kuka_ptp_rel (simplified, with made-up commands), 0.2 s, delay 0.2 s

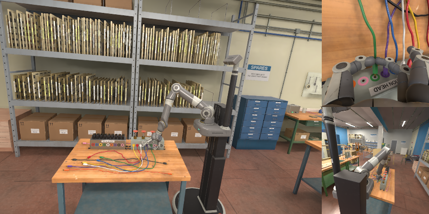R joints 34 55 23 119 38 -16 -49, 582 -76 53, 37 5 -93, 93 -9 36, 0, tips 0 -12 159, 30 95 176, 0 9 162, -30 95 176. Torso joints 978. Base. Camera 830 1588 925, -18 -95 -24, -98 16 8

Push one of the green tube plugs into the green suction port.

PTP_REL {A1 0.60, A2 0.00, A3 -0.06, A4 -0.07, A5 -0.55, A6 0.34, A7 -0.22}
GRIP(0.1)
